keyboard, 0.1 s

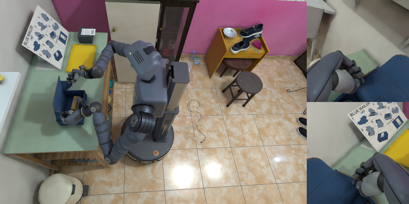R -470 1008 668, -69 51 -51, -56 5 82, 0, tips 15 42 122, 20 54 125, 4 56 124, -13 57 122, -28 54 109. L -456 1008 434, -80 45 41, 42 -6 90, 0, tips 16 -39 124, 21 -53 125, 4 -53 125, -13 -50 121, -27 -51 109. Base. Camera 1184, 7 88 47, 100 -8 0

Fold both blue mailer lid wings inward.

R> d2 f1 s3 k1 e4 L> d2 f2 w3 i1 q3 j1
